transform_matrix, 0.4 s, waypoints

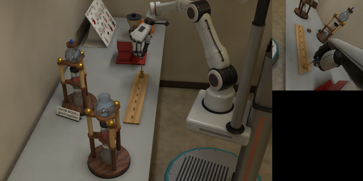R 602 -236 181, 0 -1 -100, 39 92 0, 3, tips 22 55 176, 33 81 178, 9 78 177, -14 59 80, -31 59 73. Base. Camera -103 1466 1244, 32 -74 -59, -92 -40 -1
matrix: -0.920 0.391 0.004 0.602 0.391 0.920 -0.007 -0.236 -0.006 -0.005 -1.000 0.181; gripper: 0.003; thumb: 0.022 0.055 0.176; index: 0.033 0.081 0.178; middle: 0.009 0.078 0.177; ring: -0.014 0.059 0.080; little: -0.031 0.059 0.073
base: 0.000 0.000 0.000

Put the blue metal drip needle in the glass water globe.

matrix: -0.917 0.400 0.014 0.591 0.399 0.917 -0.009 -0.193 -0.016 -0.003 -1.000 0.247; gripper: 0.000; thumb: 0.023 0.064 0.174; index: 0.032 0.076 0.176; middle: 0.009 0.074 0.176; ring: -0.015 0.060 0.079; little: -0.031 0.060 0.072
